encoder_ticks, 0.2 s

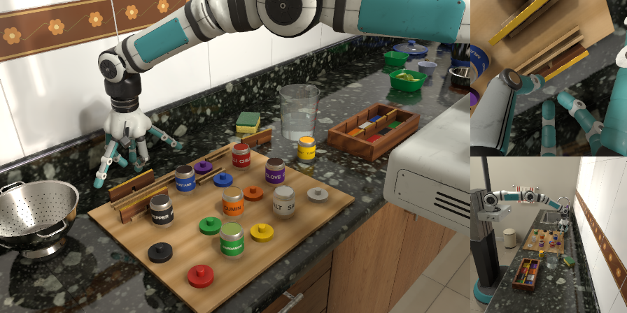R joints -18 78 38 -1 58 18, 781 235 944, 9 1 -100, 100 2 9, 26, tips 0 -22 147, 112 -37 129, 12 17 146, -12 17 146, -113 -36 129. Torso joints 842. Base. Camera -30 664 1463, 63 -60 -50, -70 -71 -3
1839,2940,2481,2031,2713,2251,26,0,-22,147,112,-37,129,12,17,146,-12,17,146,-113,-36,129,842,0,0,2048

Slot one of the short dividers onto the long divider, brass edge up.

1837,2958,2466,2031,2710,2254,26,0,-23,146,112,-36,130,12,17,146,-12,17,146,-113,-37,128,842,0,0,2048
